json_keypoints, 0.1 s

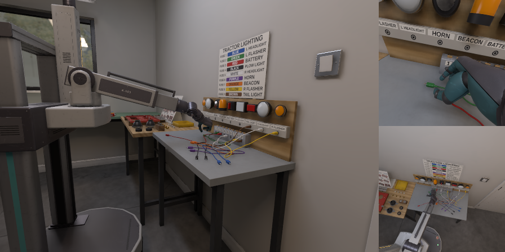R 733 159 832, 7 51 -86, 99 4 10, 11, tips 15 27 122, 15 68 123, 6 36 87, -9 31 78, -18 32 70. Base. Camera 341 -1054 1074, 22 96 -17, 97 -23 2
{"arm": {"points": [724.7, 98.0, 934.9, 717.6, 158.3, 830.3, 748.0, 159.5, 833.4], "thumb": [14.9, 26.7, 122.2], "index": [15.0, 68.0, 122.6], "middle": [6.1, 36.4, 86.9], "ring": [-8.5, 31.2, 78.1], "little": [-18.0, 32.3, 69.9]}, "base": [0.0, 0.0, 0.000]}

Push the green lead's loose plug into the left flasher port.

{"arm": {"points": [725.5, 101.7, 932.9, 718.8, 162.1, 828.2, 749.1, 163.1, 831.3], "thumb": [14.8, 26.9, 122.1], "index": [14.9, 68.0, 122.6], "middle": [6.3, 36.2, 86.9], "ring": [-8.5, 30.7, 77.3], "little": [-17.5, 32.6, 69.8]}, "base": [0.0, 0.1, 0.000]}
